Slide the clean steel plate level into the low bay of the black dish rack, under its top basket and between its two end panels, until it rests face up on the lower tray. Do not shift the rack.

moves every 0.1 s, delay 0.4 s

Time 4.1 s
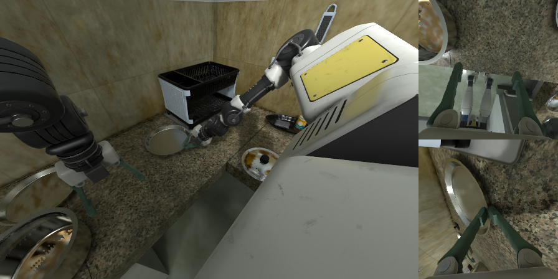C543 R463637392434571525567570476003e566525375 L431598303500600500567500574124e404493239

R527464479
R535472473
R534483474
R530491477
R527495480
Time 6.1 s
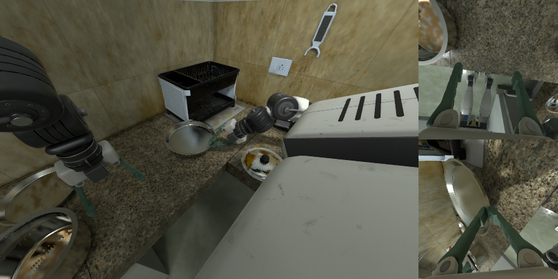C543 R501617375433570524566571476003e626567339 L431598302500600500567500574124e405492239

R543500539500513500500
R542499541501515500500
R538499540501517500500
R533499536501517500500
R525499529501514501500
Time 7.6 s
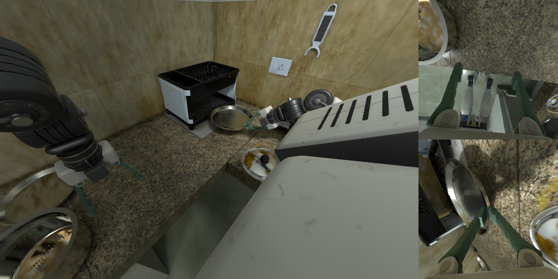C543 R548617410450570550549571450003e635578317 L431598302500600500567500574124e404493239

R468499532
R465500535
R466499535
R468499531
R472499527
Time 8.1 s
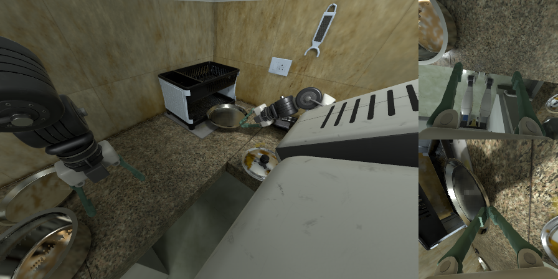C543 R541617417450570550549571450003e632574326 L431598302500600500567500574124e404493239

R479499521
R485499515e486466520
R488499511e487462517
R491499511e483454517
R490499511
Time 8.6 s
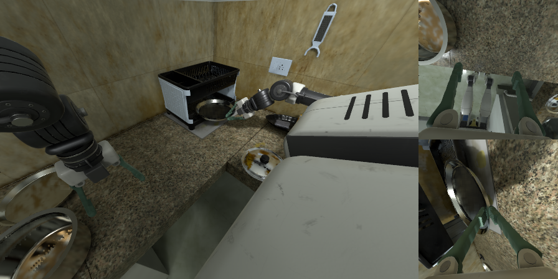C543 R524618434450570550550571450003e621557348 L431598302500600500567500574124e404492239

R489499511
R487501512e468465517
R482500518e457466520
R477499522e453472519
R474499524e455487518
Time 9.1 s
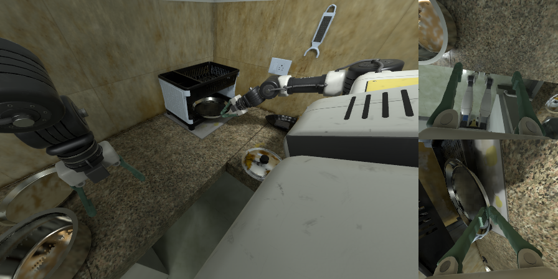C543 R517618441450570551549571450003e611534358 L431599303500600500567500574124e404493239

R475501526
R476501526
R476501524
R479503521500501500500
R484508517498501498500
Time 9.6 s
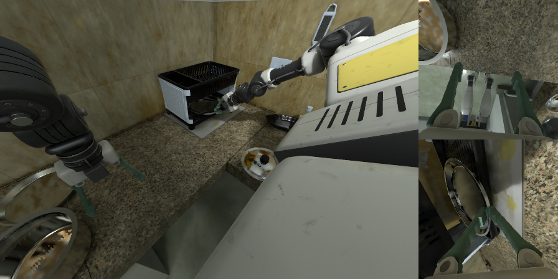C543 R507618451450570550550571450003e589518368 L431598302500600500567500574124e405492239

R490511512497500496500
R495513506496500495500
R499510502497500496500
R501505500
R501500500500500500500
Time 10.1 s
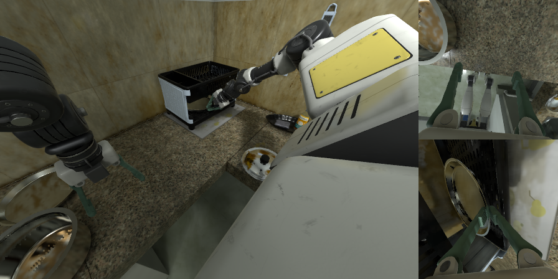C543 R495620463451572549550569448003e569520373 L431598302500600500567500574124e404492239

hold
R500499500
R499500500500500500510
R500500500500500500508
hold
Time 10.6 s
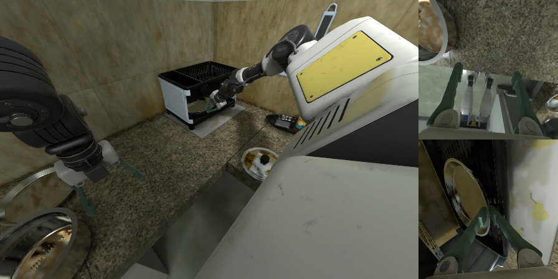C543 R494625465455577545555563445003e562522375 L431598302500600500567500574124e404492239

hold
R501499499
R502496497
R505495495
R507493493
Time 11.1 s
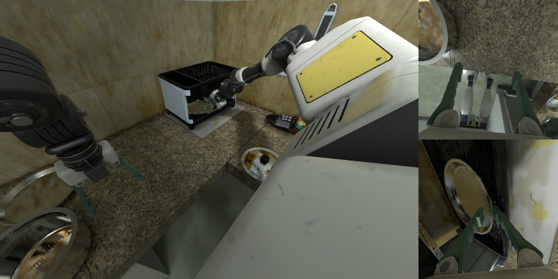C543 R494625465455578544555563445016e562522375 L431598302500600500567500574124e404492239

R511490490
R517484484
R523478478500500500540
R527474472500500500540e555490484
R530474470499500500540e566508481
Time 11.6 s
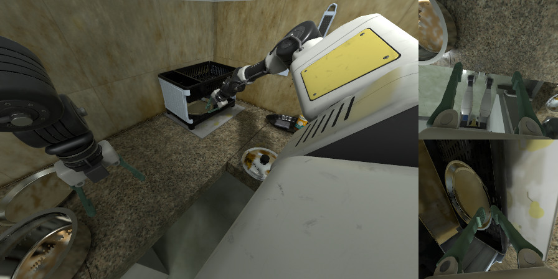C543 R496623463455577545555563445014e565520374 L431598302500600500567500574124e404492239

R530475470499500500540e566524479
R527478473499500499540e556531479
R520482479500500499540e538528484
R513489486
R506495494
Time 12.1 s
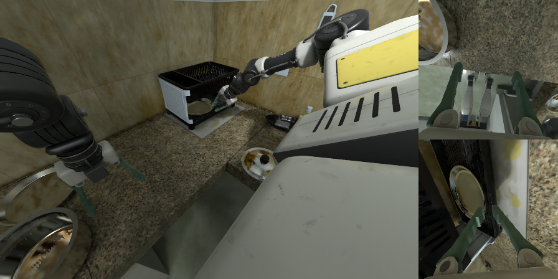C543 R508611451455577545554564445026e590515367 L431598303500600500567500574124e404493239

hold
R500500501499500500500
hold
hold
hold
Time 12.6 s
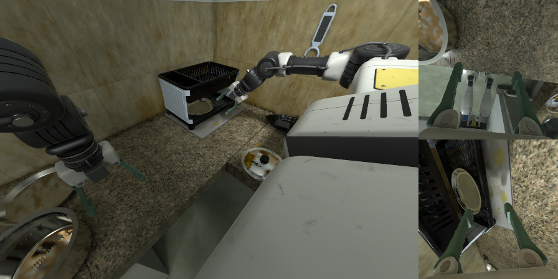C543 R517603441456577545554564445080e609528360 L431598303500600500567500574124e404493239

R500500500
hold
hold
hold
hold
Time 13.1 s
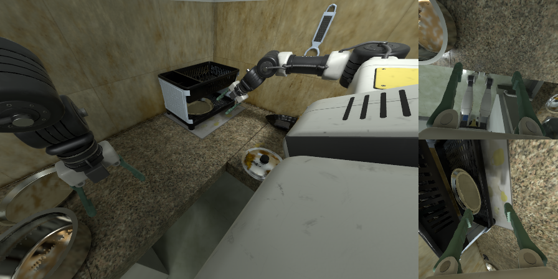C543 R517603441455578545554563445080e608528360 L431598303500600500567500574124e404493239

hold
hold
hold
hold
hold
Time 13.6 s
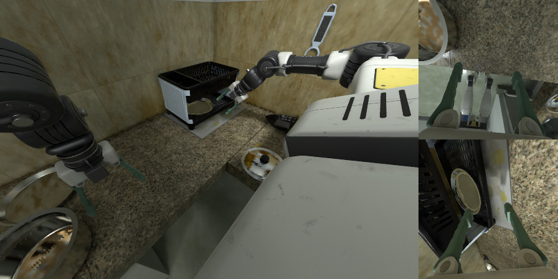C543 R517603441456578545554563445080e608528360 L431598303500600500567500574124e404493239

done
